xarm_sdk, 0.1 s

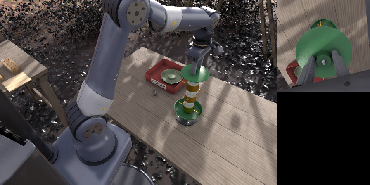R 494 -262 350, 0 1 -100, -96 27 0, 36. Base. Camera -187 -341 881, 61 34 -71, 43 -90 -6
arm.set_servo_cartesian([493.9, -262.0, 349.7, 180.0, 0.3, -105.7])
arm.set_gripper_position(276)
base.move(0.0, 0.0, 0.0)

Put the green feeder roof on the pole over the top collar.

arm.set_servo_cartesian([493.9, -262.1, 349.4, 180.0, 0.1, -105.7])
arm.set_gripper_position(298)
